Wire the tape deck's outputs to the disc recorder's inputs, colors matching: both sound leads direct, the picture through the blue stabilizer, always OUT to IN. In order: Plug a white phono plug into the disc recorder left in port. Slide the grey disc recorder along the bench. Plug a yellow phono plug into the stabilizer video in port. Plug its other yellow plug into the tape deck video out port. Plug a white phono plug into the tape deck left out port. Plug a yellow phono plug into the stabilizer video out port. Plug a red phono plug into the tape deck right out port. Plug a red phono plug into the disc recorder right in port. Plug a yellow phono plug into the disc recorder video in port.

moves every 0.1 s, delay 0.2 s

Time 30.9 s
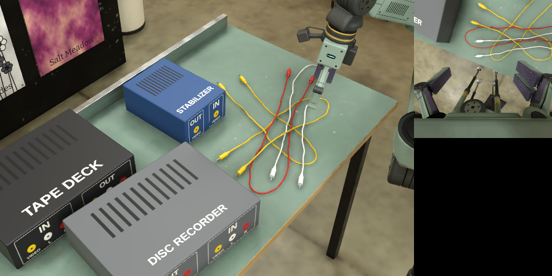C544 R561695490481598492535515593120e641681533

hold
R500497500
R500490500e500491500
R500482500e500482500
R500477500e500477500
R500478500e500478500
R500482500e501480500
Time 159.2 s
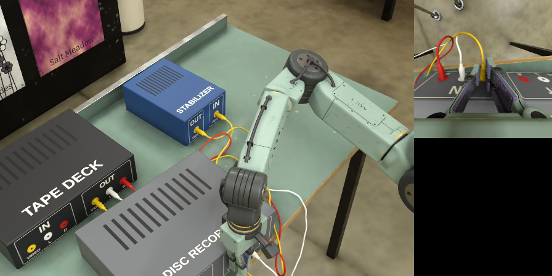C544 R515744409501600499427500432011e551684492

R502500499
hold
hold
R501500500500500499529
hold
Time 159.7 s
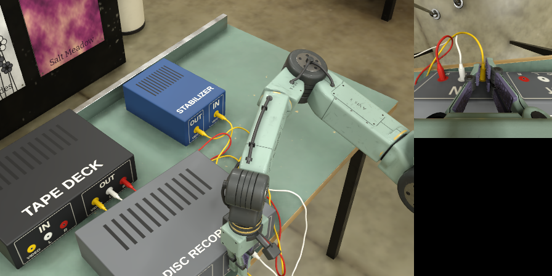C544 R515744409499600500426500432011e551684492

hold
hold
hold
hold
hold
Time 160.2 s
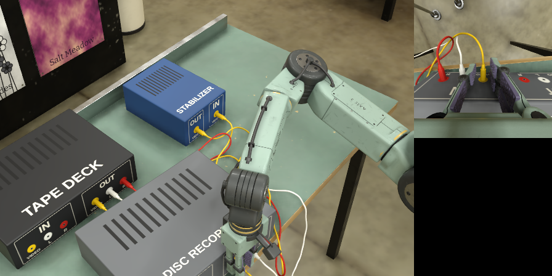C544 R515744409500600500427500432037e551684492

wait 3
R501497499
R502491498
R502485498
R502482497e502488497
R502484497
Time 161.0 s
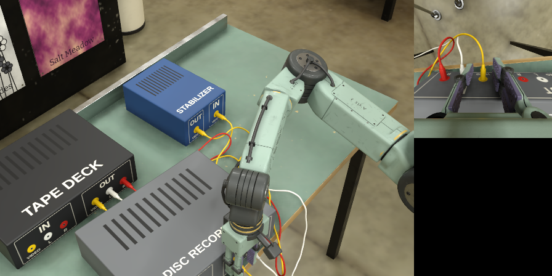C544 R516742408500600500427500432040e551682491

R502489498
R501495499
hold
hold
hold
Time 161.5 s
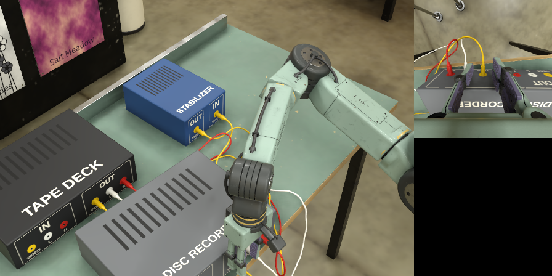C544 R517736407500600500427500432040e552679491

R503493497500500501540
R507485493499500503540
R511475488497500507540
R514467483495500511540
R516463481494500514540e504495502
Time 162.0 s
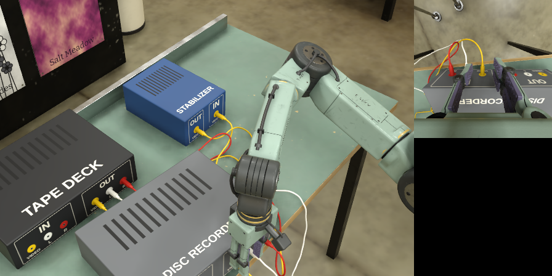C544 R519729404495600498427495432050e553676490

R517462481493500515540e502498501
R514469484494500511540
R511475487496500508540
R507484491498500504535
R504492495
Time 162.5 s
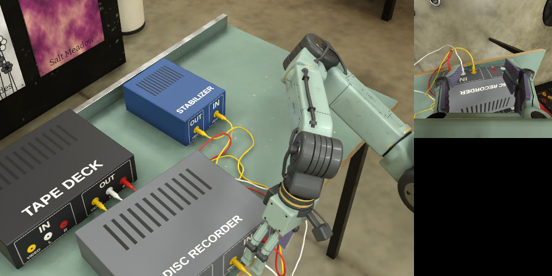C544 R527711395472595488431471434093e555671490

hold
hold
R500500500
hold
hold
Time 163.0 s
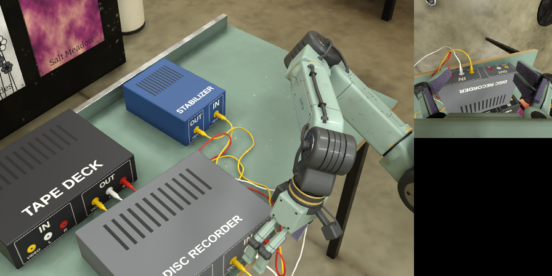C544 R528709394471595487431470434120e555670489

hold
hold
hold
hold
hold
